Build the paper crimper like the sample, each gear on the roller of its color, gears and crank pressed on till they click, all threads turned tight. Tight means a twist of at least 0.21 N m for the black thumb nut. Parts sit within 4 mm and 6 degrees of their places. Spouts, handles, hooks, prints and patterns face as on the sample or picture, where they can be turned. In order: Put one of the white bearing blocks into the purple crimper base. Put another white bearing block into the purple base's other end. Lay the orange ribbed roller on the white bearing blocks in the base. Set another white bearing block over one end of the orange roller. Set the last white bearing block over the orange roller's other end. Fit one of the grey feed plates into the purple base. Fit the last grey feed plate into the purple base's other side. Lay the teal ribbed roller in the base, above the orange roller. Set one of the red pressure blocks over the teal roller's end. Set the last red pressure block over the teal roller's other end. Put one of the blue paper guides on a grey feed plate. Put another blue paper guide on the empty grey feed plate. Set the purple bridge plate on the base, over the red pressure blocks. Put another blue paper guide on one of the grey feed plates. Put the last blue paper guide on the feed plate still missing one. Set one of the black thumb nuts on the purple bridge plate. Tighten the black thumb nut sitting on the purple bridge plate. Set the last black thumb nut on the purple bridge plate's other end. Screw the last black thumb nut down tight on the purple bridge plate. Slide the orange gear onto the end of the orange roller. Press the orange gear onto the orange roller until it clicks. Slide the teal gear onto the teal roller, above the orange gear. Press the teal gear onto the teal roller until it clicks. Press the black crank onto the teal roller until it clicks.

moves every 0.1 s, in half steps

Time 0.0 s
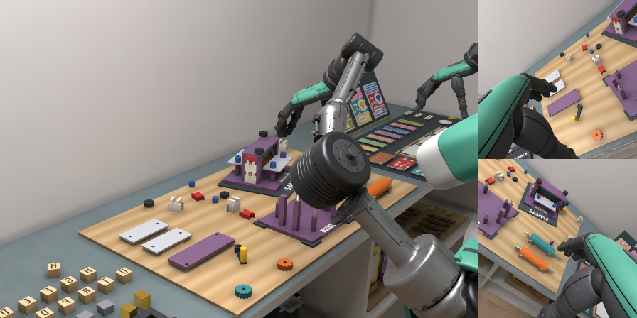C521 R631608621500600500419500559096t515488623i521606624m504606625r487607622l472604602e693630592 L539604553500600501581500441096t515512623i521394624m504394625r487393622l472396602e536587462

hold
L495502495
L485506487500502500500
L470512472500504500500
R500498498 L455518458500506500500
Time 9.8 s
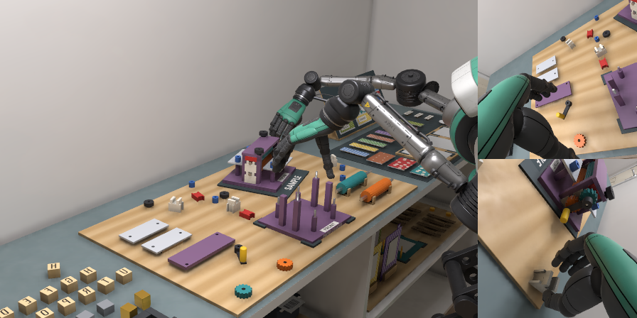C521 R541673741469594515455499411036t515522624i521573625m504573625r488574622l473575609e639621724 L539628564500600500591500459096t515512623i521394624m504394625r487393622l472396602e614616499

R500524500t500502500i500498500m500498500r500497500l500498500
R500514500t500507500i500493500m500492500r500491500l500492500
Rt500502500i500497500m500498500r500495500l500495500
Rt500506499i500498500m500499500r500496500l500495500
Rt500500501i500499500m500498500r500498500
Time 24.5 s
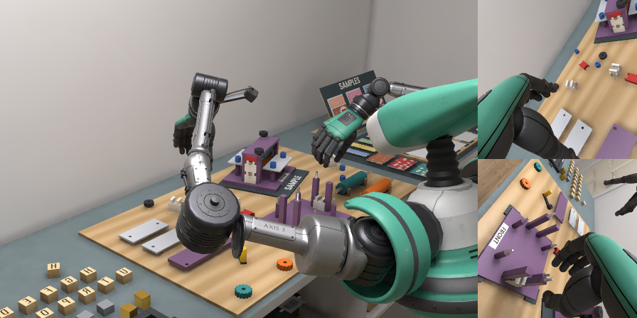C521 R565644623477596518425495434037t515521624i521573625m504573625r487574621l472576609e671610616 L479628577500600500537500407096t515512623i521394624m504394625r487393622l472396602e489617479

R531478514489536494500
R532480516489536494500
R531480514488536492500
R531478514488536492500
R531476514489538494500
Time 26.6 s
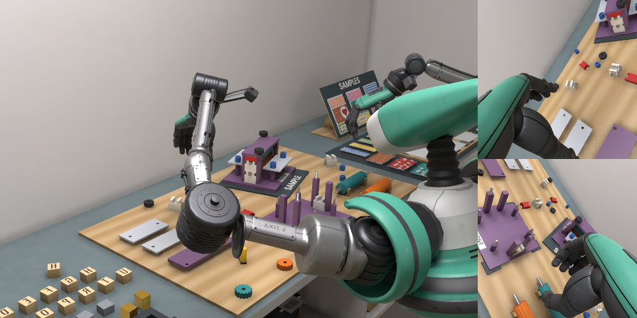C521 R587630632500600500401500515037t515521624i521573625m504573625r487574621l472576609e687608608 L479628577500600500537500407096t515512623i521394624m504394625r487393622l472396602e489616479

R510498510498506500500
R517496515498510502500e512500491
R524494519498512502500e518502488
R530492525498514502500e520504488
R534496528496518503500e522510487
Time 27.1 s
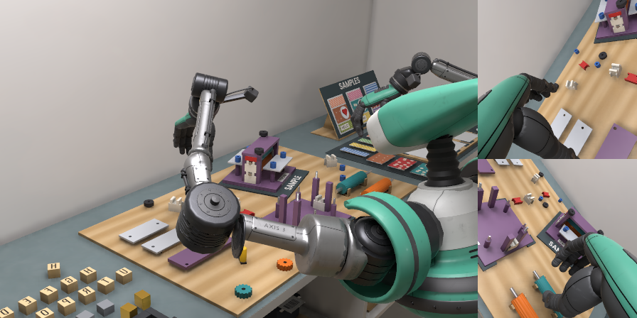C521 R592629636498600498403499524037t515521624i521573625m504573625r487574621l472576609e690609606 L479628577500600500537500407096t515512623i521394624m504394625r487393622l472396602e489616479

R539496531497520505500e525512485
R544496534495522507500e527516484
R548494535495522507500e529520484
R550498535491524508500e529524484
R550504535490524510500e529530484
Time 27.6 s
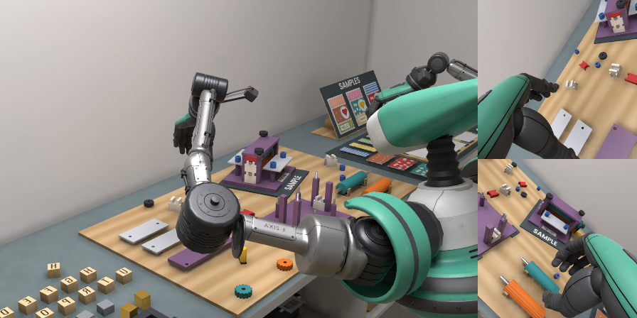C521 R603628645491599494409495542037t515521624i521573625m504573625r487574621l472576609e697614602 L479627577500600500537500407096t515512623i521394624m504394625r487393622l472396602e489617479

R548506533488524511500e528536486
R545510531488524511500e524540489
R541514528486522513500e519542492
R532518524484520513500e515546495
R523522522482518514500e508548498
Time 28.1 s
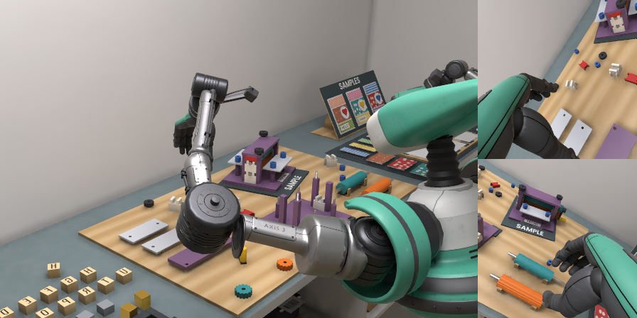C521 R613631652478596485421491560037t515521624i521573625m504573625r487574621l472576609e703624599 L479628577500600500537500407096t515512623i521394624m504394625r487393622l472396602e489617479

R510524518482516514500e503548504
R497526513480512514500
R483526508480508514500
R470524504482506512500
R457520499484504511500
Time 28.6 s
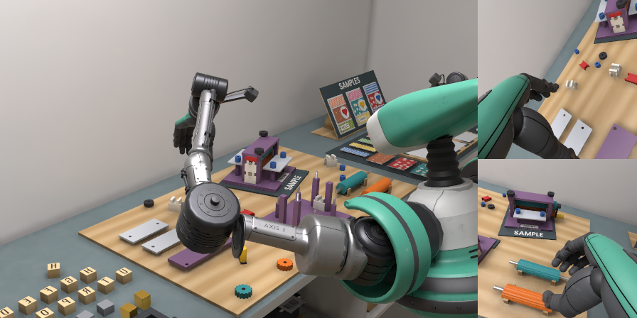C521 R610638655464589472428492569037t515521624i521573625m504573625r487574621l472576609e703630600 L479628577500600500537500407096t515512623i521394624m504394625r487393622l472396602e489617479

R443514493484500510500
R432512486485496507500
R423506481487494505500
R417500474490492502500
R412494471496490499500
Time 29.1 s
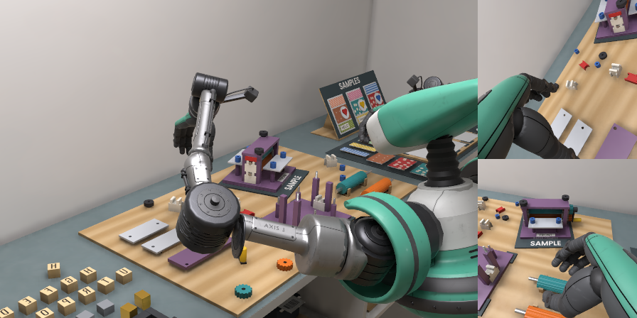C521 R593640651461583460426497567037t515521624i521573625m504573625r487574621l472576609e696610602 L479628577500600500537500407096t515512623i521394624m504394625r487393622l472396602e489617479

R410490468502488498500
R409488464503486495500
R413486463507486494500
R417484462511488492500
R424484461514488491500e441472512
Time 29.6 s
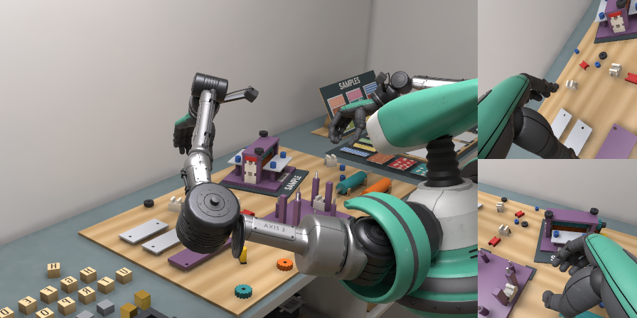C521 R572637643470587460419499559037t515521624i521573625m504573625r487574621l472576609e679596606 L479628577500600500537500407096t515512623i521394624m504394625r487393622l472396602e489617479

R431484463516490489500
R440486467516494489500
R447484470518496488500
R456486474518496488500
R463486479520496488500e462482496
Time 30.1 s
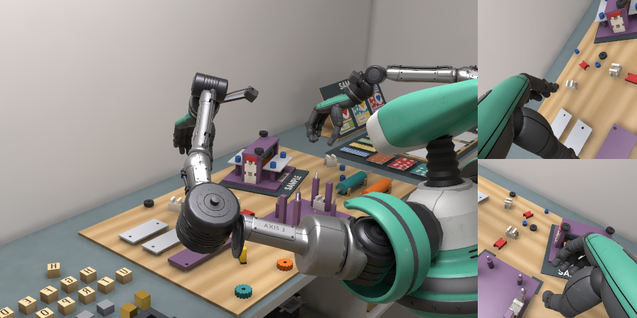C521 R557634635483594472416501554037t515521624i521573625m504573625r487574621l472576609e664588605 L479628577500600500537500407096t515512623i521394624m504394625r487393622l472396602e489617479

R470486484518498490500
R476488491516500490500
R480488494516502490500
R484490493515502493500e481492496
R489490496513502493500
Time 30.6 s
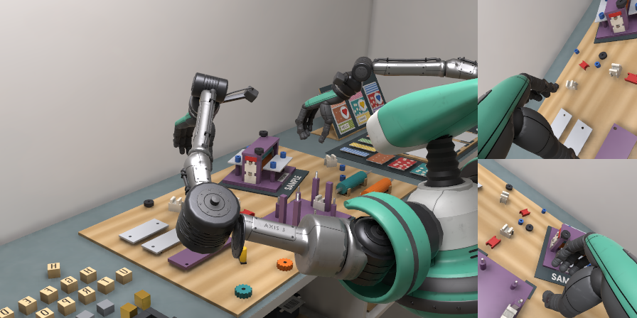C521 R551631633492599486416500554037t515521624i521573625m504573625r487574621l472576609e657583603 L479628577500600500537500407096t515512623i521394624m504394625r487393622l472396602e489617479

R494494499511502496500
R496494501509502496500
R498496498
hold
hold
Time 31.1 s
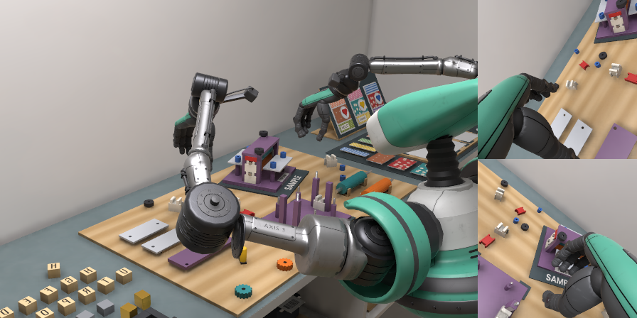C521 R550630634494600492416500555037t515521624i521573625m504573625r487574621l472576609e655582602 L479628577500600500537500407096t515512623i521394624m504394625r487393622l472396602e489617479

R500498500
R500498500
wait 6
R500500498
hold
hold
hold
R516500497502500500500r500499500l501499500e518510509
R535504493502502500500e536512507
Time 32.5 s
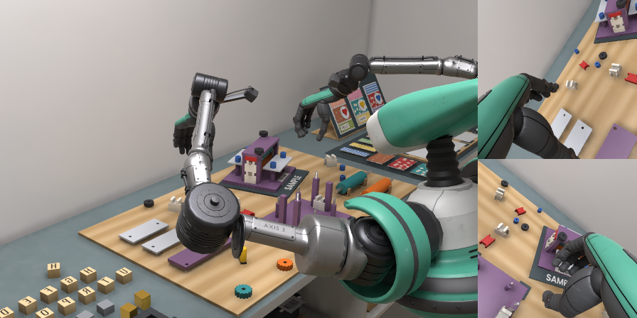C521 R551630633495600493416500555037t515521624i521573625m504573625r487574621l472576609e656582602 L479628577500600500537500407096t515512623i521394624m504394625r487393622l472396602e489617479

R563506489502506498500
R585508485502510498500
R600510481504510497500
R610512479504510497500
R614512480503512495500
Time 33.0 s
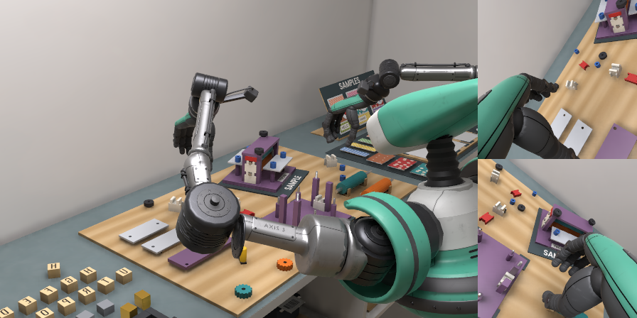C521 R572633629495600495421499561038t515520624i521573625m504573625r487573621l473575609e677586598 L479628577500600500537500407096t515512623i521394624m504394625r487393622l472396602e489617479

R616514480501512496500
R616514480501512496500
R614512480501512496500
R605512482503510495500
R593512485503510495500
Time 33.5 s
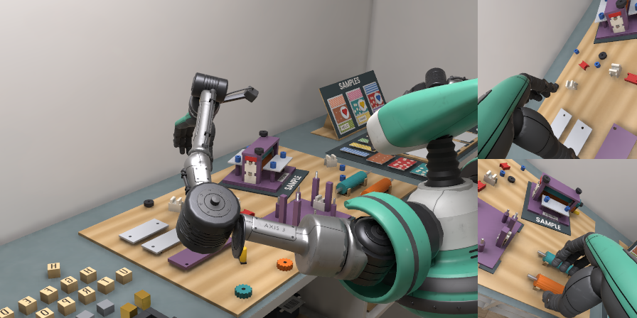C521 R600637624496600498427499569038t515520624i521573625m504573625r487573621l473575609e702608594 L479627577500600500537500407096t515512623i521394624m504394625r487393622l472396602e489617479

R583512489501508494500
R573514495501506494500
R567518500501504496500
R563522507501504496500
R538536535501498494500
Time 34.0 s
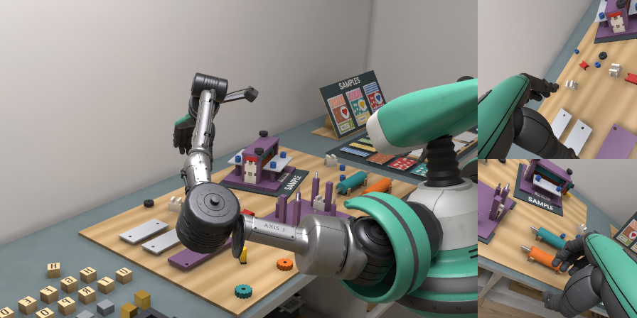C521 R618641623498600500431498572038t515520624i521573625m504573625r487573621l473575609e697652604 L479628577500600500537500407096t515512623i521394624m504394625r487393622l472396602e489617479

R504548567501492494500
R461550579499486496500
R431542573500484498500
R424526548500488500500e493436526
R427510521498494502500e463478536
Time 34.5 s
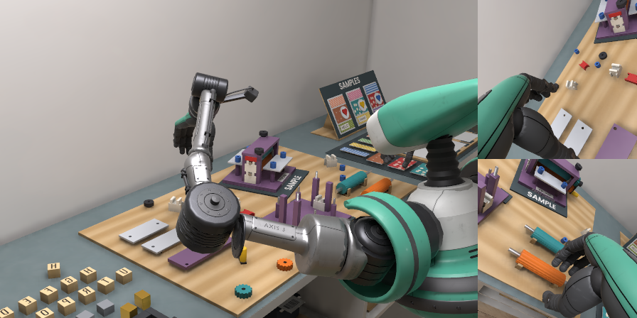C521 R609651639501600499424501564038t515520624i521573625m504573625r487573621l473575609e696649605 L479628577500600500537500407096t515512623i521394624m504394625r487393622l472396602e489617479

R425498503499496504500e430518547
R412490492499496504500
R400486480498498502500
R390478472498498502500
R389478468496496503500
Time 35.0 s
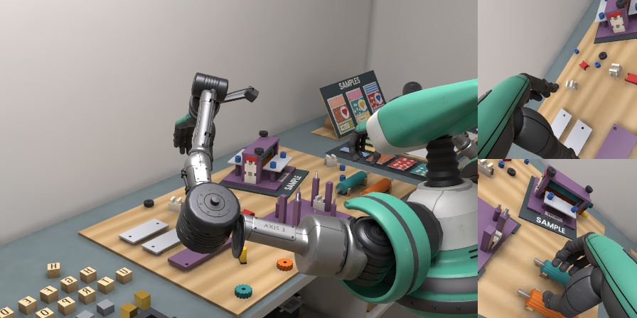C521 R585648636499600497422501562038t515520624i521573625m504573625r487573621l473575609e671653618 L479628577500600500537500407096t515512623i521394624m504394625r487393622l472396602e489617479

R391478467
R392480469496498503500
R390482470497498505500
R388484472497496505500
R388490472497496505500
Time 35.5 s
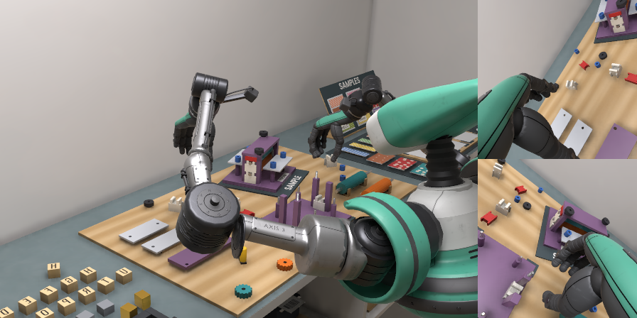C521 R557643628497600494420501560038t515520624i521573625m504573625r487573621l473575609e643650623 L479628577500600500537500407096t515512623i521394624m504394625r487393622l472396602e489617479

R388500474497496505500
R389514476497496505500
R390522480497496505500
R392534483497498505500
R395544487495498505500
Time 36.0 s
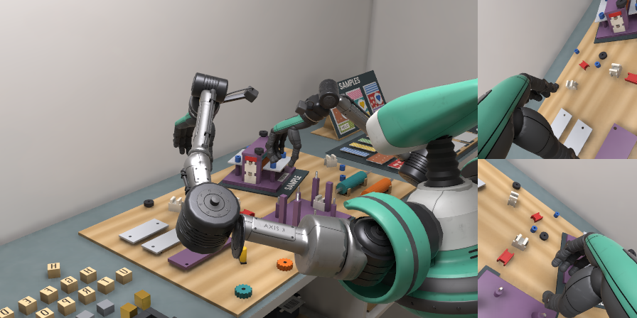C521 R528647623495599491418501557038t515520624i521573625m504573625r487573621l473575609e621648618 L479628577500600500537500407096t515512623i521394624m504394625r487393622l472396602e489617479

R400556492495496505500
R405564495495496505500
R413568495497498505500
R424564497497498505500
R443552500497498505500
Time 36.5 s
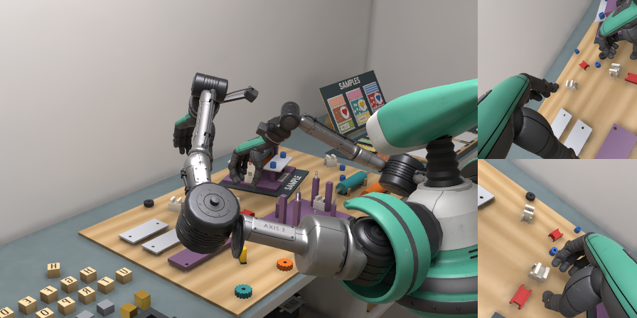C521 R505662620493599487416501554038t515520624i521573625m504573625r487573621l473575609e606650609 L479628577500600500537500407096t515512623i521394624m504394625r487393622l472396602e489617479

R460538502
R478520503
R492508502
R500500500500500502500
hold
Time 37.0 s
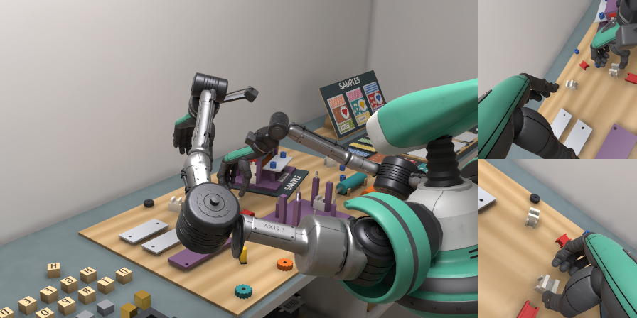C521 R499667621492599486416501554038t515520624i521573625m504573625r487573621l473575609e603650607 L479628577500600500537500407096t515512623i521394624m504394625r487393622l472396602e489617479

R502500500
R500508502
R500518502498500502500e507506503
R498530502e509510502
R500536502
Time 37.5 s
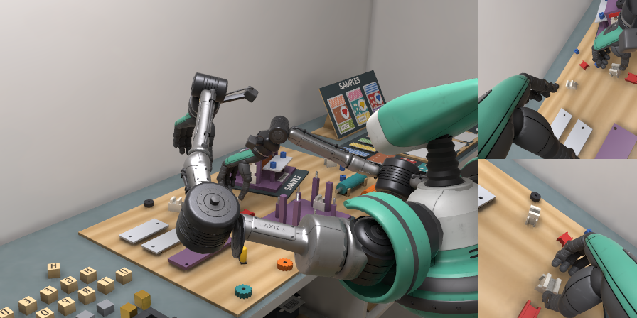C521 R499670621490599486416500554038t515520624i521573625m504573625r487573621l473575609e604652607 L479627577500600500537500407096t515512623i521394624m504394625r487393622l472396602e489616479

R500536502
R500528500t500501500i500499500m500498500r500499500l500499500
R500518498t500506500i500493500m500493500r500493500l500494500
R500508500t500511500i500489500m500489500r500490500l500490500
Rt501504500i500498500m500499500r500495500l500495500
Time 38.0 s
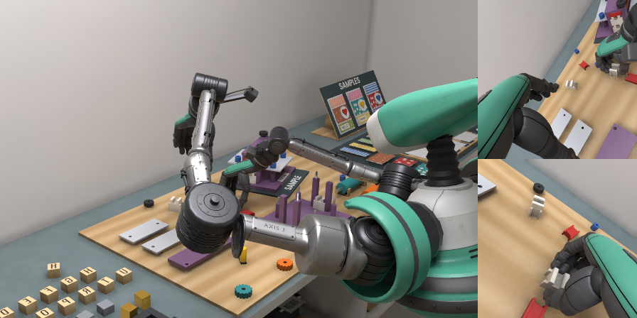C521 R498676621490598485416500554026t515526624i521567625m504567625r487567621l473570609e605655607 L479628577500600500537500407096t515512623i521394624m504394625r487393622l472396602e489616479

R500500500t500499500i500499500m500499500r501500500l500499500
Rt500498500i500499500m500499500r500498500l500497500
Rt501508499i500493499m500495499l500497500
Rt500500501i500499500m500499500r500500501l500499500
Rt500501500i500498500m500498500r500498500l500499500
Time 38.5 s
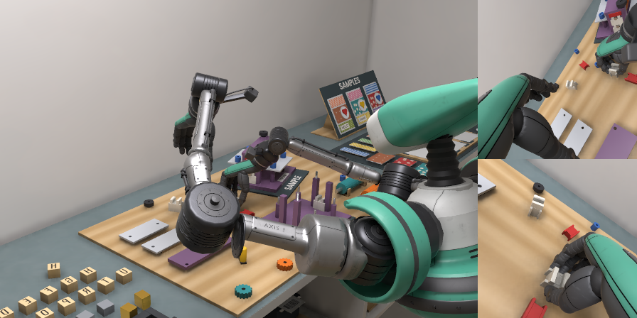C521 R498677621490598485416500554021t515528624i521564625m504564625r487564621l473565609e605655607 L479628577500600500537500407096t515512623i521394624m504394625r487393622l472396602e489616479

Rt500506498i500496499m500498499r500495500l500496500
Rt501515496i500492498m500496499r500498500l500499500
R502498500t502520494i500490497m500495498r500497500l500497500
R502496502
Rt502519494i499488496m500493497r500495500l500496500
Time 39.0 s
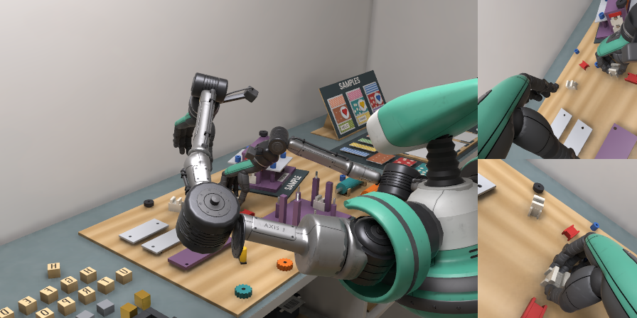C521 R499676621490598485416500554018t515530624i521563625m504564625r487561622l472562609e605655607 L479628577500600500537500407096t515512623i521394624m504394625r487393622l472396602e489616479

Ri499487496
hold
Rt501519494m501493498r501499499
R500494500
R500480500
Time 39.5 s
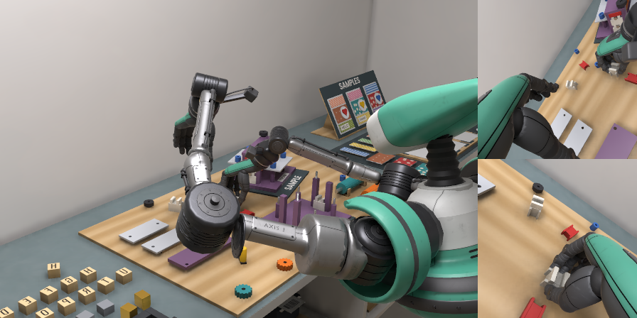C521 R499676621490598485416500554018t516530624i521563625m504563625r487559622l472559609e605655607 L479628577500600500537500407096t515512623i521394624m504394625r487393622l472396602e489616479

R504460497500498500500
R507440494500494500500
R514432489500484500500
R523444483500472500500
R532462477500464500500
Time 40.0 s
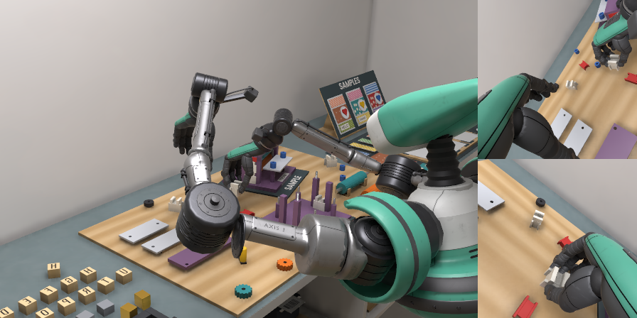C521 R501663619492599485411500545018t516530624i521562625m504563625r488559622l472559609e605650608 L479628577500600500537500407096t515512623i521394624m504394625r487393622l472396602e489616479

R534470475500462500500
R533472473500462500500
R533474471500460500500
R535474472500460500500
R536472474500460498500
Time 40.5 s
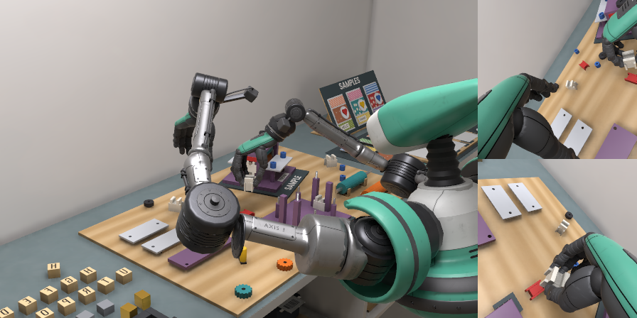C521 R510656612497599484401499512018t516530624i521562625m504563625r488559622l472559609e609650611 L479628577500600500537500407096t515512623i521394624m504394625r487393622l472396602e489616479

R533472473498460498500
R531472473498460500500
R533474473500462500500
R535472472500462500500e504484507
R535472472500460498500e506474511
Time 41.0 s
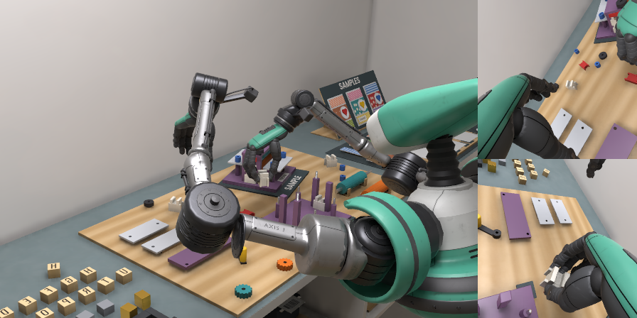C521 R519650605503599484403500477018t516530624i521562625m504563625r488559622l472559609e610648612 L479628577500600500537500407096t515512623i521394624m504394625r487393622l472396602e489616479

R533472473500460498500e506468511
R533472473500462498500e506468509
R533472471500462500500e508468509
R533474471500460500500e506470507
R533474473500460500500e503470505
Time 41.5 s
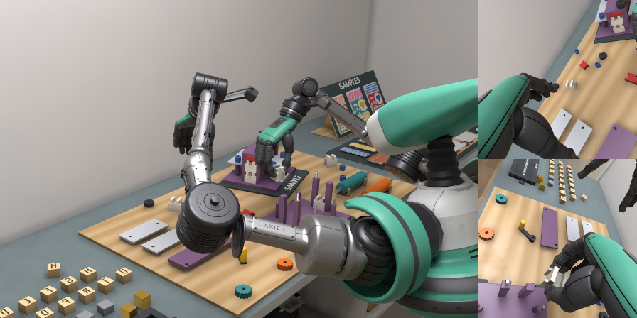C521 R528643598509599487416500445018t516530624i521562625m504563625r488559622l472559609e612640615 L479628577500600500537500407096t515512623i521394624m504394625r487393622l472396602e489617479

R533474473498462498500e503470504
R531476473498464498500e505470503
R528494476500468498500e509478504
R519528484500478500500e514502507
R511552492500488500500e518524507
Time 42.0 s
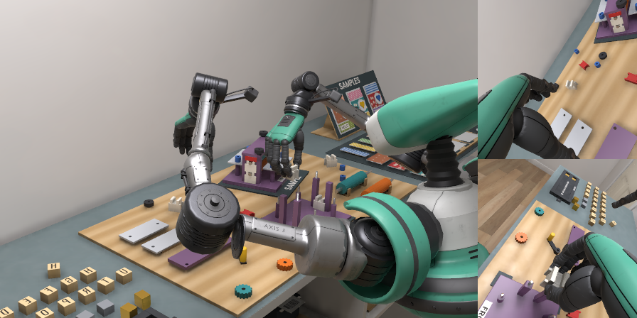C521 R535641592513599490436501423018t516530624i521562625m504563625r488559622l472559609e614635616 L479627577500600500537500407096t515512623i521394624m504394625r487393622l472396602e489617479

R505554497e513530505
R502538500
R500518500
hold
hold
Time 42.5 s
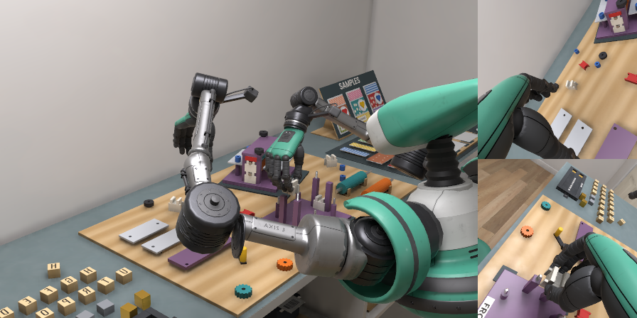C521 R535649592514598490437501422018t516530624i521562625m504563625r488559622l472559609e616640617 L479628577500600500537500407096t515512623i521394624m504394625r487393622l472396602e489617479

hold
R502500500
R502506498496500501500
R502510498494500499500
R502512500
R500510500
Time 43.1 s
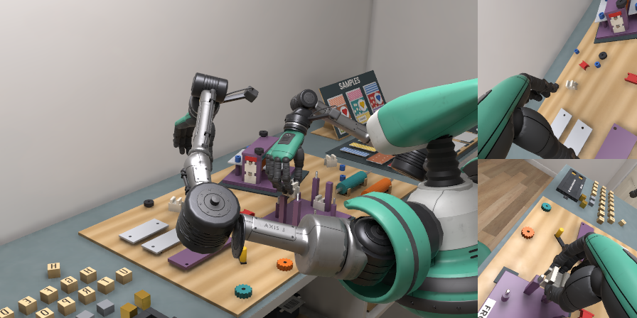C521 R536651592514598487437499422018t516530624i521562625m504563625r488559622l472559609e616641617 L479628577500600500537500407096t515512623i521394624m504394625r487393622l472396602e489617479

R500508500
R500508500
R502510500
R502510500
R502510500
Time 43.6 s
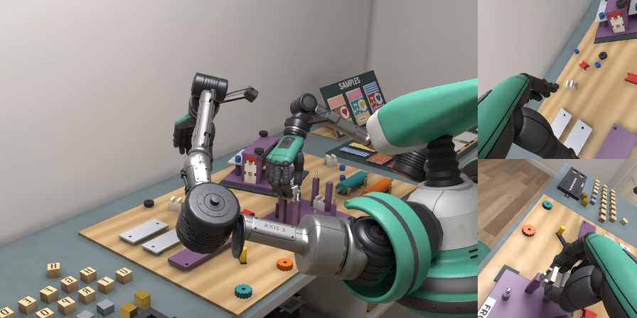C521 R536654592514598487437499422018t516530624i521562625m504563625r488559622l472559609e617643617 L479628577500600500537500407096t515512623i521394624m504394625r487393622l472396602e489617479

R500508500
hold
hold
R500502500
R500514500
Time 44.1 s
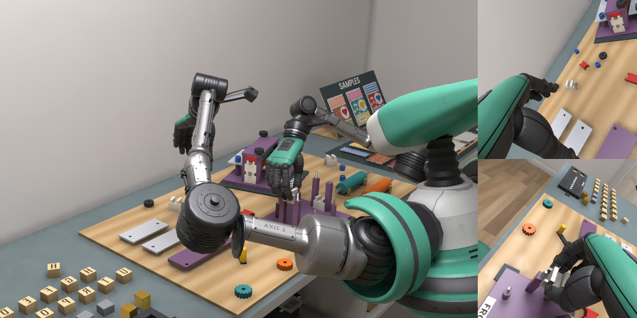C521 R535655592514598487437499422018t516530624i521562625m504563625r488559622l472559609e617644617 L479628577500600500537500407096t515512623i521394624m504394625r487393622l472396602e489617479

R502530500
R502544500
R500554500t500519494r500496498
R500558500
R502556500500502502500t500514496i500491497m500495498r500498499
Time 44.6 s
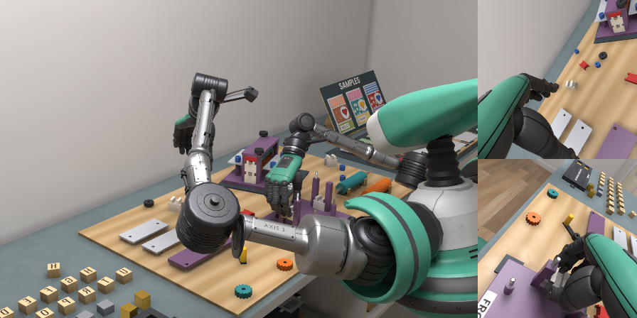C521 R535668592514598487437499422018t515530624i521562625m504563625r487558621l472559609e619650617 L479628577500600500537500407096t515512623i521394624m504394625r487393622l472396602e489617479

R502546500t500505499i500497499m500498499r501500500e515518503
R502534500t500499500i500501500m500501500r500501501l500501500
R500518500i500502500m500501500r500502501l500502500
Rt500499500i500502500m500502500r500503500l500503500
R500500500t500498500i500502500m500502500r500503500l500503500
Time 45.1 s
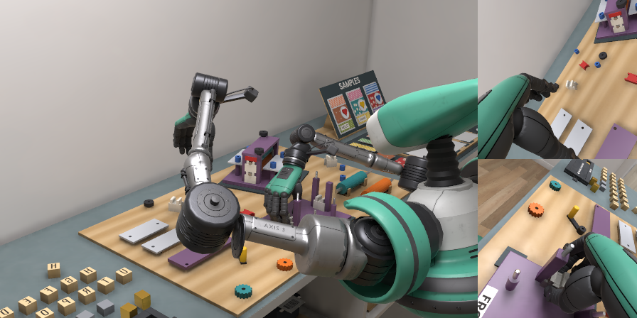C521 R535674592513598487437498423022t515527624i521565625m504565625r487561622l472562609e621653617 L479628577500600500537500407096t515512623i521394624m504394625r487393622l472396602e489617479

Rt500495500i500505500m500505500r500507500l500506500
Rr500509500l500510500
Rt500498500
R500496500
R500484500r500501500
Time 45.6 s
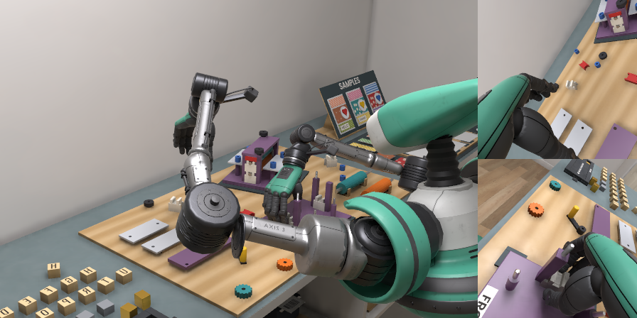C521 R535674592513598487437498423031t515524624i522569625m504570625r487570622l472572609e621653617 L479628577500600500537500407096t515512623i521394624m504394625r487393622l472396602e489617479

R500466500
R500438500
R502416500t500498500i499503500m500503500r500502500l500503500
R502400500t500492500i499508500m500508500r500508500l500509500
R505402503502502500500t500492500i500508500m500508500r500508500
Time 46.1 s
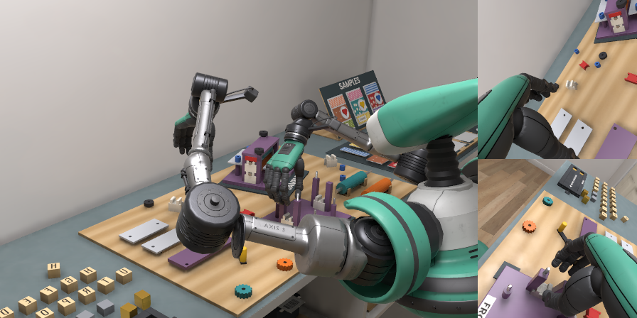C521 R536655592513598487437498423040t515519624i521575625m504575626r487575622l472578610e618646617 L479628577500600500537500407096t515512623i521394624m504394625r487393622l472396602e489617479

R520424516502514500500e515458511
R539452533504526499500
R556478546504534499500
R562494551504538499500
R562500553504540499500
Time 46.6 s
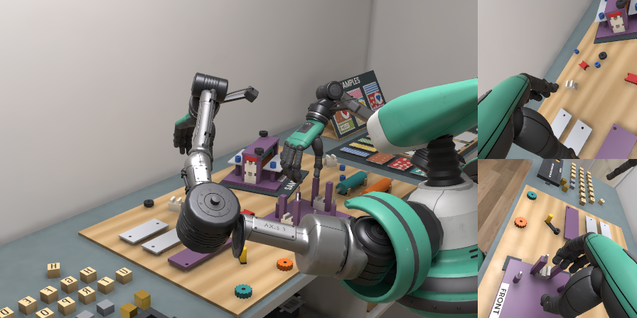C521 R547646602510599487419501442047t515516624i521578625m504578625r487579622l472581609e630641622 L479628577500600500537500407096t515512623i521394624m504394625r487393622l472396602e489616479

R562500553506540499500
R562500553506540499500
R562502553506538501500
R560506551506538501500e588498502
R560508551506540499500
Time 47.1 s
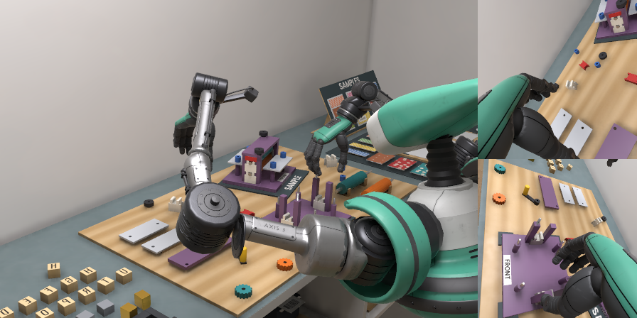C521 R562648615506599490404503473047t515516624i521578625m504578625r487579622l472581609e652642624 L479628577500600500537500407096t515512623i521394624m504394625r487393622l472396602e489617479

R560512551504540499500
R559514549504540499500
R559520549506540499500
R559520549506540499500
R557524547506538499500
